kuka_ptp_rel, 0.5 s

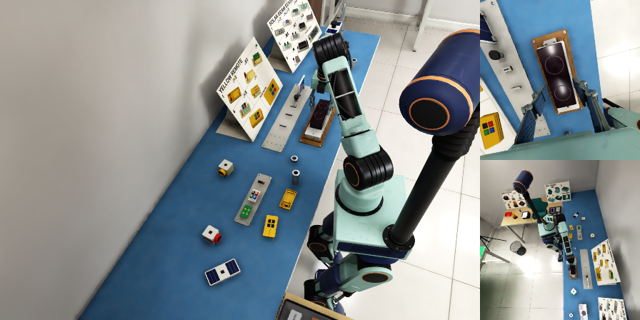R joints 59 49 -26 88 26 48 10, 166 -541 899, 0 -1 -100, -97 24 0, 62. Torso joints 397. Base. Camera 208 700 2036, 18 -61 -77, -98 -19 -8

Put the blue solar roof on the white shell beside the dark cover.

PTP_REL {A1 -2.52, A2 -0.47, A3 -0.49, A4 -3.05, A5 -0.67, A6 3.16, A7 3.59}
GRIP(36.1)
